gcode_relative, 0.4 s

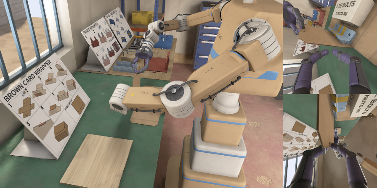R 458 -9 177, 16 85 -50, -98 21 4, 0, tips 0 -5 144, 0 8 144. L 472 104 102, 8 -91 -40, -37 35 -86, 8, tips 0 14 143, 0 -11 143. Base. Camera 259 987 664, 15 -84 -52, -98 -19 2

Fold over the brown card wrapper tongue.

T1 G91 G1 X0.3 Y-0.1 Z-0.4
T2 G91 G1 X-3.7 Y6.2 Z7.5 A-0.8 B14.1 C6.7 S18.8
T2 M100 (thumb) 0.0 16.5 9.1
T2 M100 (index) 0.0 -26.3 13.5
